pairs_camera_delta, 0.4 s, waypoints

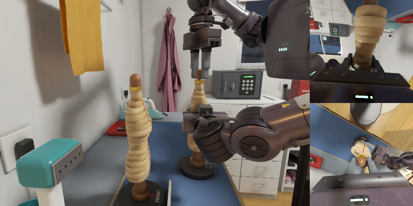R 131 -84 505, 2 98 21, 42 18 -89, 34. L 140 30 541, 11 -21 97, -99 0 11, 55. Base. Camera 350, -2 -98 -21

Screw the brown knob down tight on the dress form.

R: position x=+0 y=-1 z=+0 rotation rx=-0.3 ry=-17.7 rz=-3.7 | L: position x=+0 y=+1 z=+0 rotation rx=-0.1 ry=+0.0 rz=+0.0 grip=-10 | base forward=+0 left=+0 turn_left=+0.0
